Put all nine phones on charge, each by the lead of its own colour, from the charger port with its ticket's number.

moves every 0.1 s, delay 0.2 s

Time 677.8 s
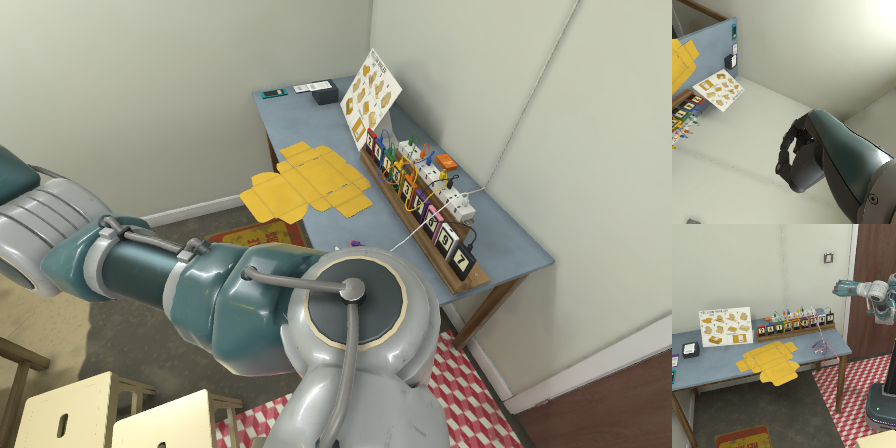C549 R416518366591528530470494595000t517540606i520551608m506543568r490541561l478540555e428562300 E420549

hold
hold
hold
R503500498
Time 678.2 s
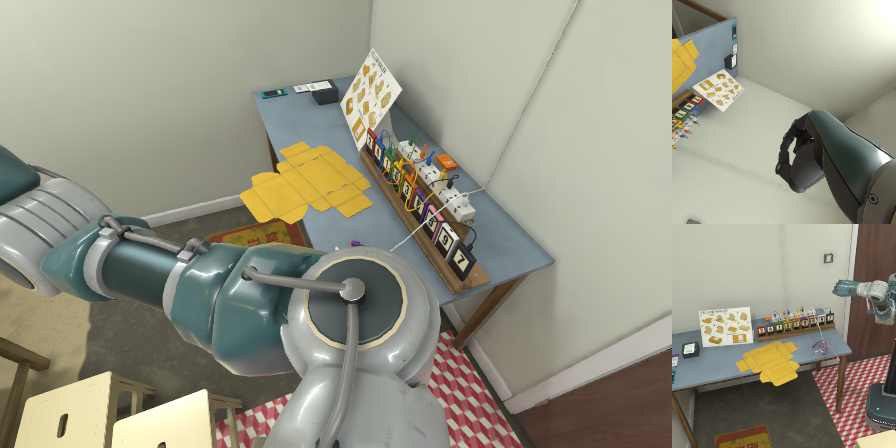C549 R416518366591528530470494595000t517540606i520551608m506543568r490541561l478540555e428562300 E420549

R509507500500500503500t501500499i500500499m500500501
R517516503499501505500t500493500i499508500m500500503r500500502l501500502
R525526506498501508500t500487500i498516500m500500505r499500503l500500502
R532533508498501510500t499486501i497516500m500500505
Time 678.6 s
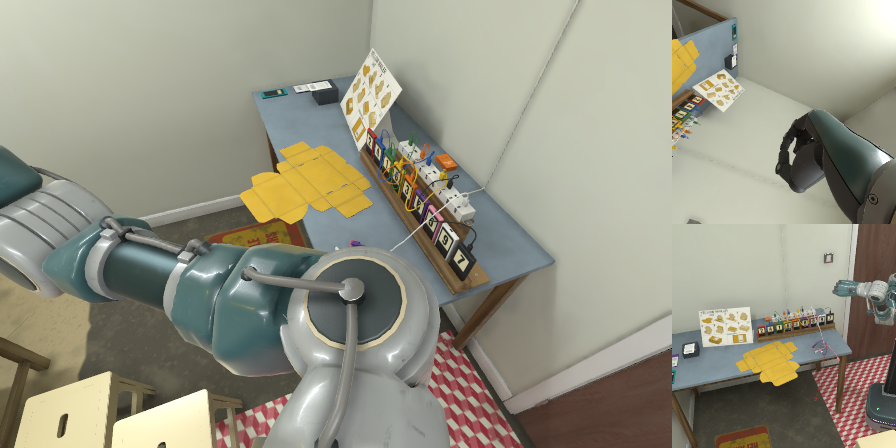C549 R419520366591530530471494595000t518539606i520552607m506543569r490541561l478540555e429566301 E420549

R538540509497502513500t500491501i498510500r500500502l500500502
R541545509497502514500t500497500r500500502
R541548509497502514500i500501500
R539550508496501514500i500499500r500499501l500500501
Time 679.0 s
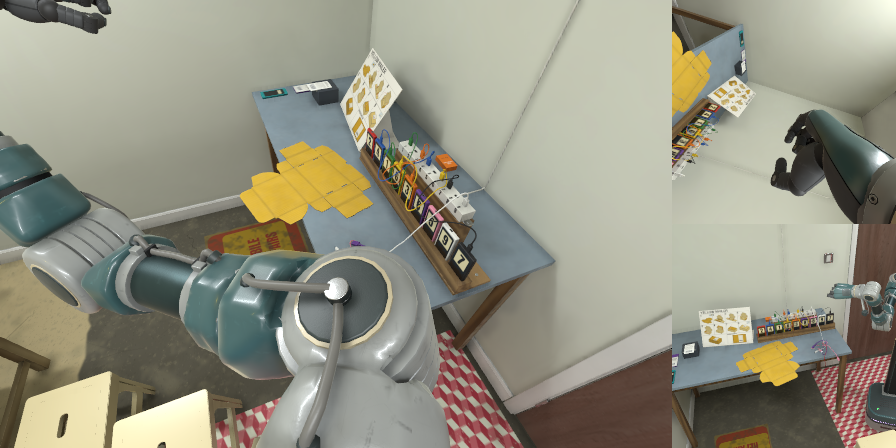C549 R432536370585545527474493596016t517525607i517569608m506543574r490541564l478540558e433581302 E420549

R536552507496501514500i500499500
R534554507496500514500r500499501
R531555506496500514500l501499501
R530556505496500514500
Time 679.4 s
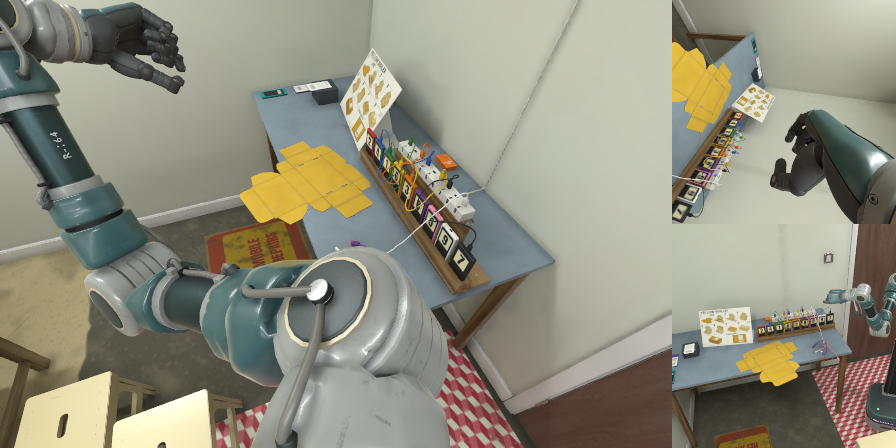C549 R446558374575562523476494597015t517525607i517568608m506543574r490540566l478540559e440597300 E420549

R529558504496499513500
R528558504496499513500
R526559504495499513500
R525559504495499513500
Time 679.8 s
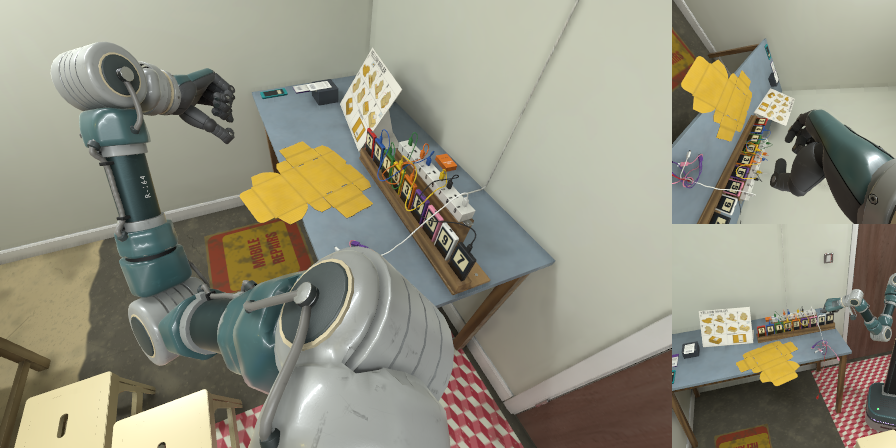C549 R457580377563575520476495597015t517525606i517568608m506543574r490540566l479539560e446607296 E420549

R524560503496498513500
R524559503496498513500
R523557503496498512500
R521553503496499511500
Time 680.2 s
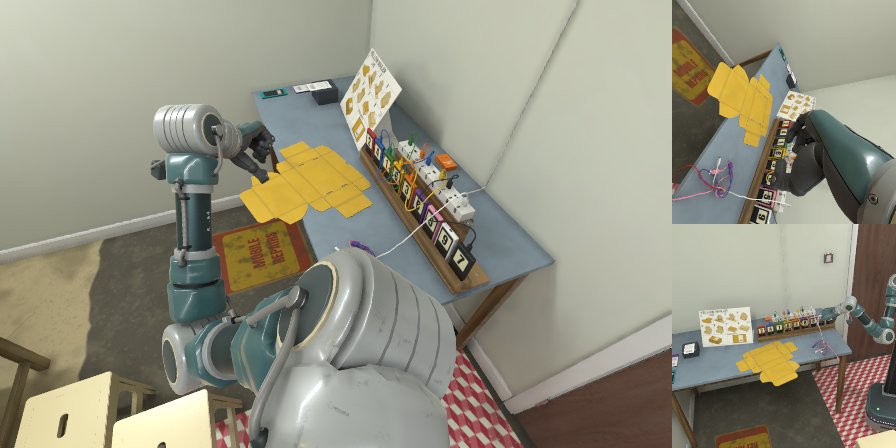C549 R467608379545588514475497597015t517525606i517568608m506543574r490540566l479539560e456620287 E420549

R519547502496499510500
R516540501497498508500
R513532501498498507500
R510524500498499505500
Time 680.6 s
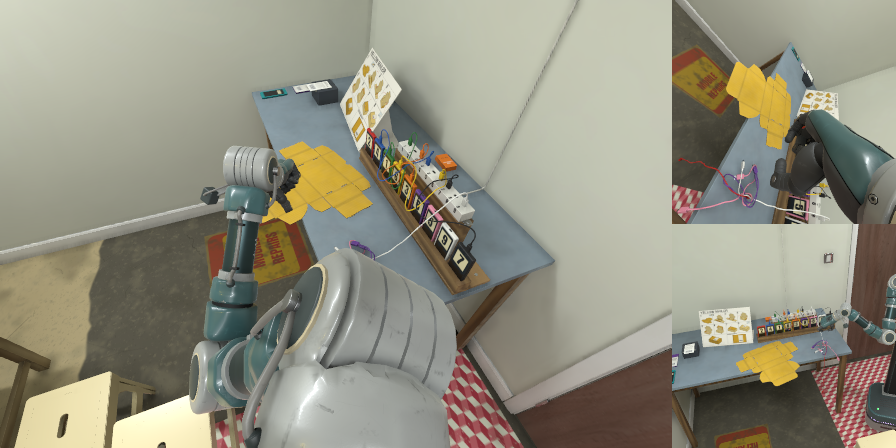C549 R474628381532594510474499596015t517525606i517568608m506543574r490540566l479539560e462625284 E420549

R506513500499500503500
hold
R501499499
hold
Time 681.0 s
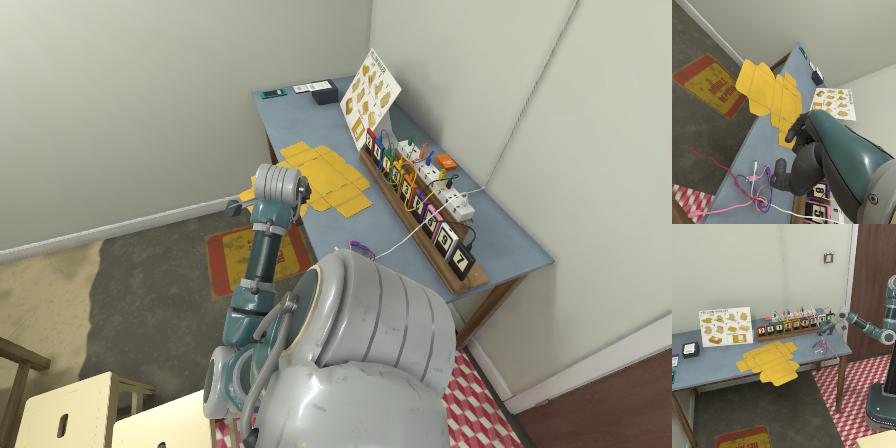C549 R477639382525597507472500596015t517525606i517568608m506543574r490540566l479539560e466627282 E420549

hold
hold
hold
hold
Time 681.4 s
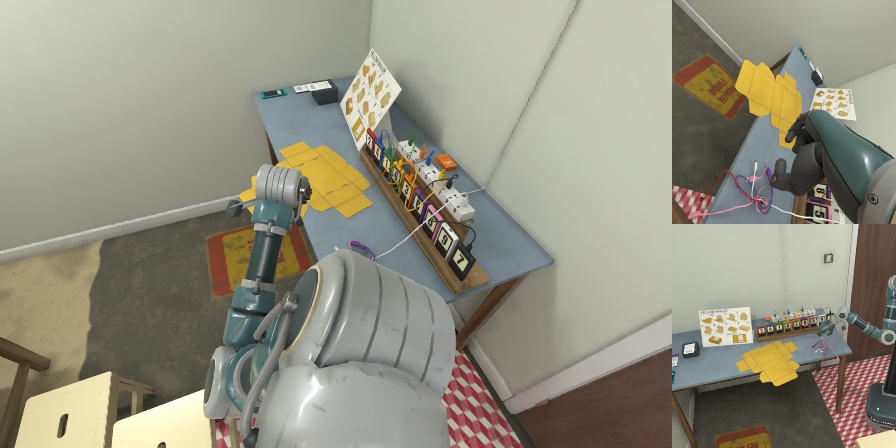C549 R478639382525597507472500596015t517525606i517568608m506543574r490540566l479539560e466627282 E420549

hold
R501499499
hold
hold
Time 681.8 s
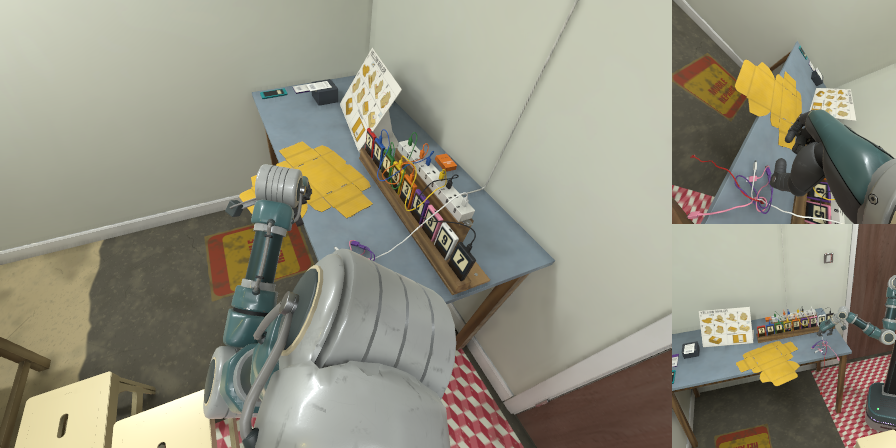C549 R478639382525597507472500596015t517525606i517568608m506543574r490540566l479539560e466627282 E420549

hold
hold
hold
hold
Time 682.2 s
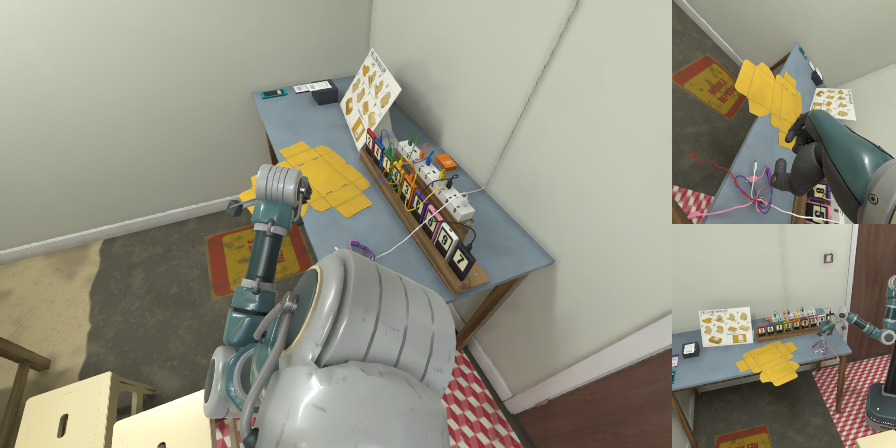C549 R478639382525597507472500596015t517525606i517568608m506543574r490540566l479539560e466627282 E420549

hold
hold
hold
hold
